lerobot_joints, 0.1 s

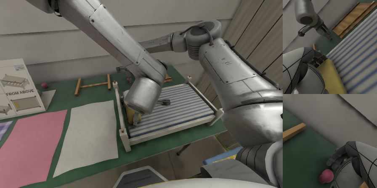R joints 97 36 -103 70 -104 46 -117, 758 -53 33, 0 0 -100, 100 7 0, 56, tips 13 15 134, 25 87 136, 6 86 135, -11 87 132. L joints 133 21 -106 120 -96 69 -54, 410 -37 116, 1 14 -99, -100 -7 -2, 104, tips 7 25 126, 25 -122 129, 7 -120 131, -11 -121 126. Torso joints 569. Base. Head -12 46. Camera 134 -18 508, 68 -14 -72, -21 -98 0
{"right_j1.pos": 96.5, "right_j2.pos": 35.9, "right_j3.pos": -102.7, "right_j4.pos": 70.4, "right_j5.pos": -104.1, "right_j6.pos": 46.3, "right_j7.pos": -116.9, "right_grip.pos": 54, "right_thumb_x.pos": 12.7, "right_thumb_y.pos": 14.8, "right_thumb_z.pos": 133.7, "right_index_x.pos": 24.7, "right_index_y.pos": 86.9, "right_index_z.pos": 135.5, "right_middle_x.pos": 6.4, "right_middle_y.pos": 86.5, "right_middle_z.pos": 135.4, "right_ring_x.pos": -11.0, "right_ring_y.pos": 87.2, "right_ring_z.pos": 131.7, "left_j1.pos": 132.8, "left_j2.pos": 20.6, "left_j3.pos": -106.0, "left_j4.pos": 120.5, "left_j5.pos": -96.0, "left_j6.pos": 69.3, "left_j7.pos": -53.6, "left_grip.pos": 100, "left_thumb_x.pos": 6.9, "left_thumb_y.pos": 25.4, "left_thumb_z.pos": 126.0, "left_index_x.pos": 24.9, "left_index_y.pos": -122.1, "left_index_z.pos": 128.8, "left_middle_x.pos": 7.0, "left_middle_y.pos": -120.4, "left_middle_z.pos": 130.9, "left_ring_x.pos": -11.5, "left_ring_y.pos": -121.3, "left_ring_z.pos": 126.3, "t1.pos": 568.5, "forward.pos": 0.0, "left.pos": 0.0, "turn_left.pos": 0.0, "pan.pos": -11.9, "tilt.pos": 45.9}

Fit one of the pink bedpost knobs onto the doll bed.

{"right_j1.pos": 96.5, "right_j2.pos": 35.9, "right_j3.pos": -102.7, "right_j4.pos": 70.3, "right_j5.pos": -104.1, "right_j6.pos": 46.3, "right_j7.pos": -117.0, "right_grip.pos": 52, "right_thumb_x.pos": 12.8, "right_thumb_y.pos": 16.6, "right_thumb_z.pos": 134.0, "right_index_x.pos": 24.7, "right_index_y.pos": 85.9, "right_index_z.pos": 135.5, "right_middle_x.pos": 6.4, "right_middle_y.pos": 85.0, "right_middle_z.pos": 135.4, "right_ring_x.pos": -11.0, "right_ring_y.pos": 85.6, "right_ring_z.pos": 131.7, "left_j1.pos": 132.4, "left_j2.pos": 20.7, "left_j3.pos": -106.2, "left_j4.pos": 120.3, "left_j5.pos": -95.9, "left_j6.pos": 69.1, "left_j7.pos": -54.0, "left_grip.pos": 100, "left_thumb_x.pos": 5.4, "left_thumb_y.pos": 17.3, "left_thumb_z.pos": 129.4, "left_index_x.pos": 24.5, "left_index_y.pos": -114.9, "left_index_z.pos": 132.0, "left_middle_x.pos": 7.6, "left_middle_y.pos": -117.4, "left_middle_z.pos": 131.0, "left_ring_x.pos": -11.5, "left_ring_y.pos": -121.0, "left_ring_z.pos": 126.3, "t1.pos": 568.3, "forward.pos": -0.1, "left.pos": 0.0, "turn_left.pos": 0.0, "pan.pos": -11.9, "tilt.pos": 45.9}
